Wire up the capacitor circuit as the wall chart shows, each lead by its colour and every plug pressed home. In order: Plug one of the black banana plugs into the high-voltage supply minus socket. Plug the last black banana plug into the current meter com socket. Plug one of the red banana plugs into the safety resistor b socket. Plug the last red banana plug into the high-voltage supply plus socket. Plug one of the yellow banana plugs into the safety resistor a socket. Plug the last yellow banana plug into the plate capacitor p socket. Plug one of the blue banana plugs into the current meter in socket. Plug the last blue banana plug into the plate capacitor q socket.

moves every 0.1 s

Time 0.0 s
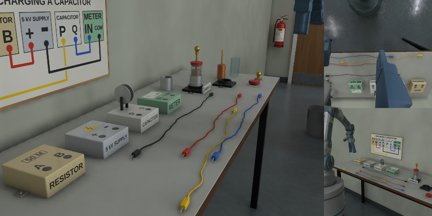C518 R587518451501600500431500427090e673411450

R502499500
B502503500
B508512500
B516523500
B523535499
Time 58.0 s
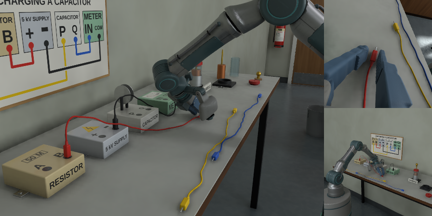C518 R542595527556564552571495430023e579499464

R502503500
R501503500
R501499500
hold
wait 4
R502499500500500500477
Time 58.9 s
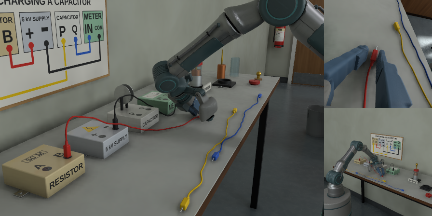C518 R542596527556564552571495430023e579500464

hold
hold
hold
hold
hold
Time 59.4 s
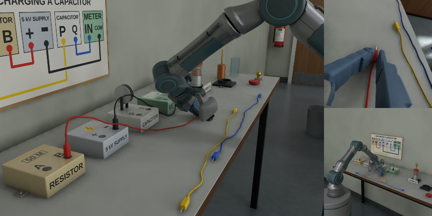C518 R542596527556564552571495430011e579500464

R501498500
R501494500
R501489500
R502482500
R502479500
R501484500
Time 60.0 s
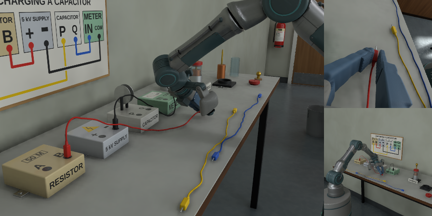C518 R542590527556564552572495430011e581497464

R501492500
hold
hold
hold
R500493498500501501500
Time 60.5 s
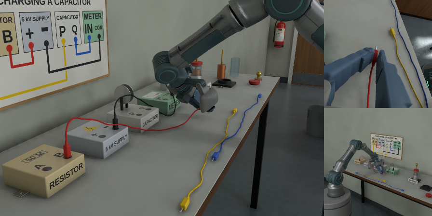C518 R542588527556564552571495430011e582497463

R498487496500502503500
R494477491499504506500
R490472485498506510500
R485469479497509514500
R482472474497510516500
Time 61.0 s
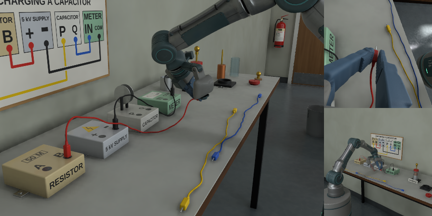C518 R537577520550574545564503423011e586491461

R479475471497511517500
R478478469496511518500
R477480468496512518500
R476481467496512518500
R474484466496511518500
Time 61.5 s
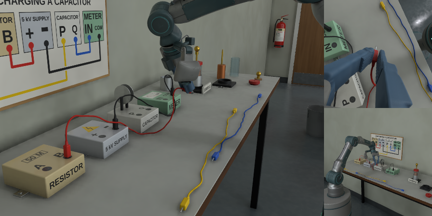C518 R524567504534588532544515412011e590486456

R474485466496511518500
R474487466496511518500
R472488466497512518500
R472489466497511518500
R471491466496511518500
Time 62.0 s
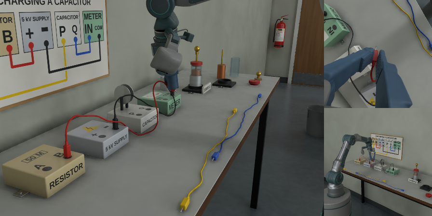C518 R510561487511597523521521404011e594482450

R471492467496511518500
R470493467496511518500
R469494467496511518500
R469496467497511519500
R468498469497511519500
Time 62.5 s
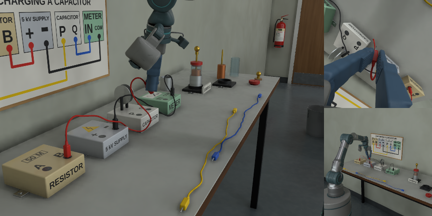C518 R494559470486597518495518402011e596480445

R468500469497511519500
R466502471496511518500
R466505472496511518500
R466510474497511518500
R467513476497511519500
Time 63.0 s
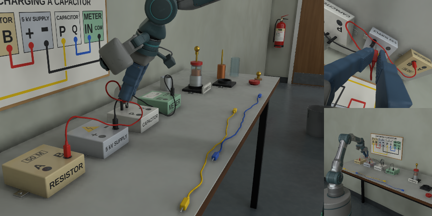C518 R477562456461590518471507404011e595480440

R469519480497511519500
R472523485497510518500
R478527489498508515500
R485525493499506512500
R492520496499504507500
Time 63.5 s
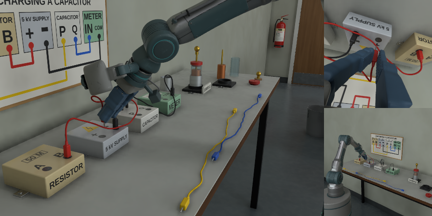C518 R465574450443579522457494410011e590484436

R497513499
R500505500500500501500
hold
R502499500
hold
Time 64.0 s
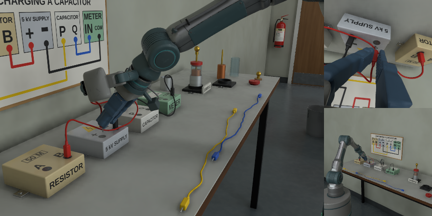C518 R464576450442578523456493410011e588485436

hold
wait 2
R500499501
R500501501
R500503501
R501504500
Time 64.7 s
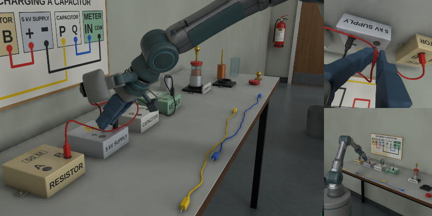C518 R464578450442578523456494410011e588486436

R501504500
R501504500
R501504500
R502505500
R502505500
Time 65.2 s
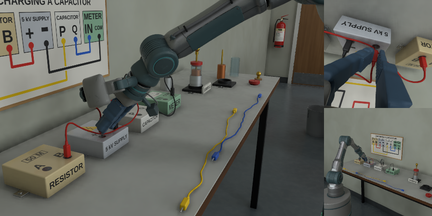C518 R463580450442578523457493410011e587487436

R502506500
R502507500
R502508500
R502508500
R501510500
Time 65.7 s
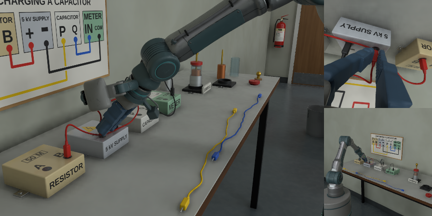C518 R463582450441577523457493410011e586487436

R501511500
R501513500
R502513501
R501516501
R500499500500500500500
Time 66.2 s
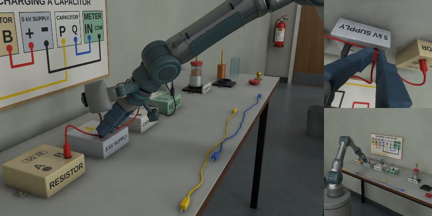C518 R463583450440577523457493410010e585488436

R501499501499500499500
R501499501499500499500
hold
hold
hold
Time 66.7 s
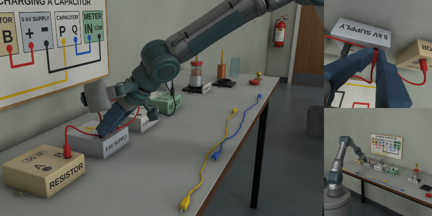C518 R463582450441577523457493410011e586487436

R502500500500500499510
R502500500499500499507
hold
hold
R501498501
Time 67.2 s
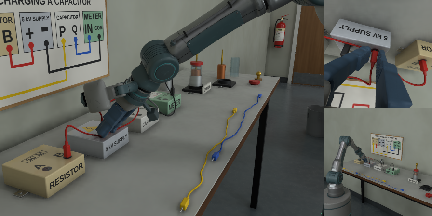C518 R463583450441578522457493410018e586487436

R500497501
R498496502
hold
R500497502
hold
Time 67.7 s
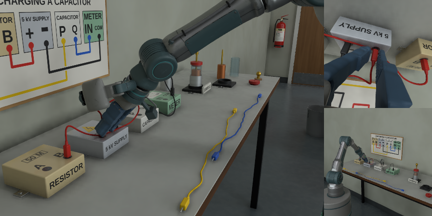C518 R463582451441578522457493410018e585488436

R501498501500500500482
hold
R502498500
hold
hold
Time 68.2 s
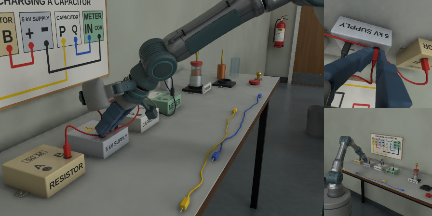C518 R463582451442578522457493410012e585488436

hold
R501499500
R501501500
R501504500
R501506500
R501508500
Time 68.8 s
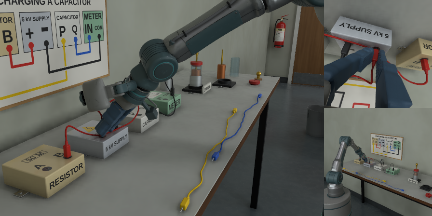C518 R463582451441577523457493410011e585488436

R501511500
R501513500
R501515500
R501517500
R500499500500500500500
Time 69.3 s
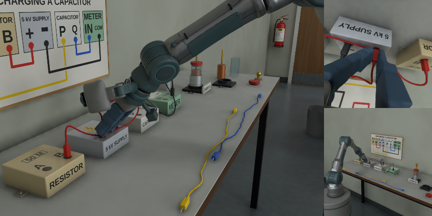C518 R463583450440577523457493410011e585488436

R501499500499500499500
R500498501499500499500
hold
hold
hold
R502497500500500500500
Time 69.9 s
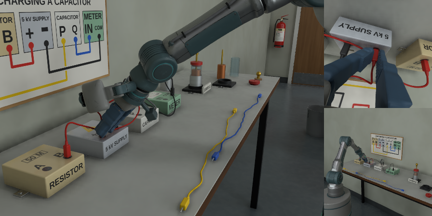C518 R462583451441578523457493410011e585488436

R502496500
hold
hold
hold
hold
R502494500
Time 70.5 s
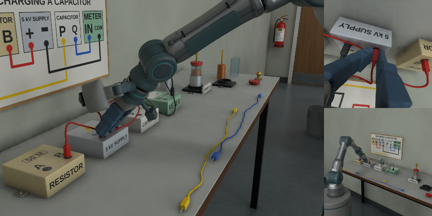C518 R462583451442578523457493410011e585488436

hold
hold
hold
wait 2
R502495499500500500510
R502495499500500500507
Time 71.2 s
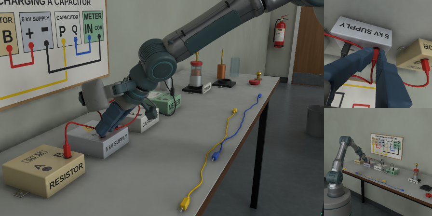C518 R462582451442578522457493410013e585488436

hold
hold
hold
R501498500
hold
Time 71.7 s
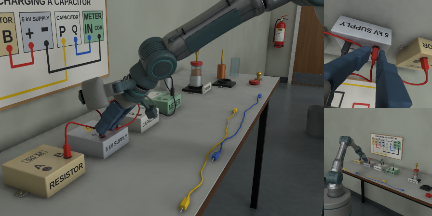C518 R462581450442578523457493410019e586488436

hold
R502498501
R502498501500500500482
hold
hold
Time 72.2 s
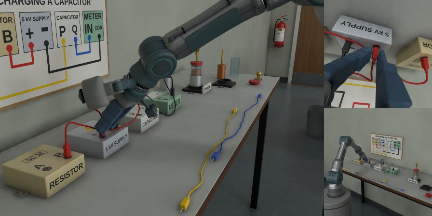C518 R463581451442578522457493410012e586487436

hold
hold
hold
R502500501
R502502500
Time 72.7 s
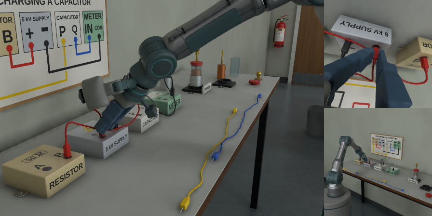C518 R462581450441578522457493410011e586487436

R502504500
R502507501
R502509501
R502511501
R502512501
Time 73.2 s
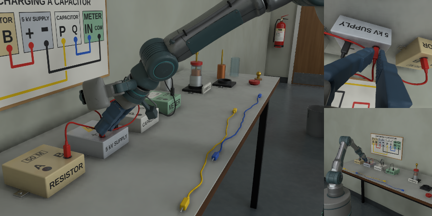C518 R462582450441577522457493410011e585488436

R502514501
R502517501
R501499500500500500500
R501499500500500499500
hold
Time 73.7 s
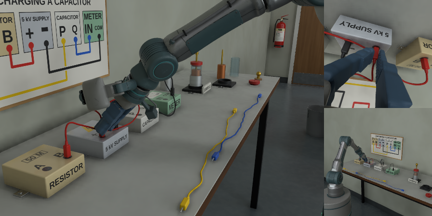C518 R462582451441577523457493410011e586488436

hold
hold
hold
R502498500499500499500
R502496500
hold
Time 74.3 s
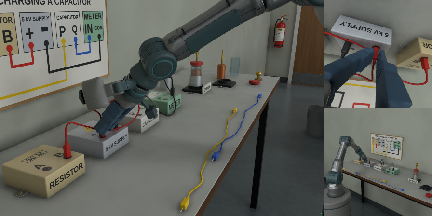C518 R462582451442578522457493410011e586488436

hold
hold
R502495500
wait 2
R502497500
R502499500501500500512
R502500500
hold
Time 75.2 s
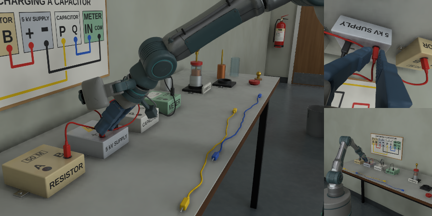C518 R462582451442578522457494410023e586488436

hold
hold
R502498499
R504495498
R507489495
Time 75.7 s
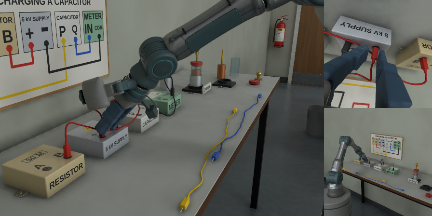C518 R463581450442578523457494410023e586487436

R511483493
R517477491498502500500
R522473489496503499500
R525473487493505497500
R525476485490507495500
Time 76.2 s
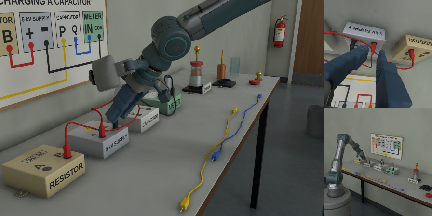C518 R472570445445581520452489413023e595480434

R523483484487509494500
R522488482485510493500
R521492481484511493500
R521494480483511493500
R521496479483511493500
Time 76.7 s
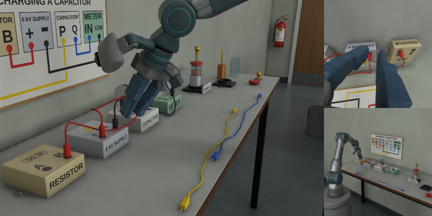C518 R482565435456590507435474428023e601477434

R521497479483511493500
R520499478484511493500
R519501478484511493500
R519503477484511492500
R519503477483510493500
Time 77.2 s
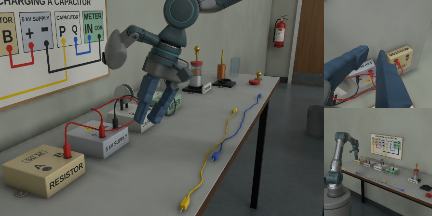C518 R492566424467594489420466451023e603475434

R519503477483510493500
R519503478484511493500
R518505477484511493500
R517506477484510493500
R517506478484510493500
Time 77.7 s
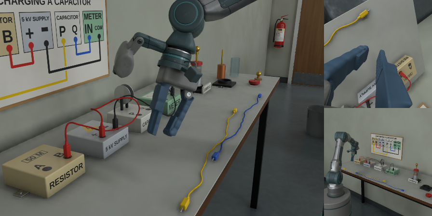C518 R500569413474591469409466477023e605474435

R517507478484511493500
R517508478483511493500
R516508478483511494500
R515509479484510494500
R515511479484510493500
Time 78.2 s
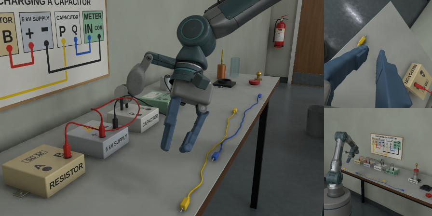C518 R507574402476583449403474504023e606474436

R513513481484510493500
R512515483484511493500
R511517485484511494500
R510520487484510494500
R507521491487508495500
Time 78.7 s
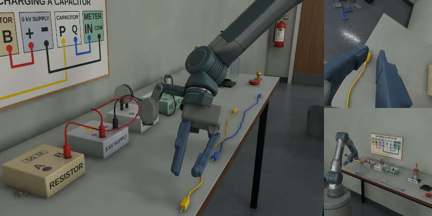C518 R512583394474569433404490527023e602476437

R505520494490507496500
R504515496494504497500
R503510498497502499500
R502504499
hold
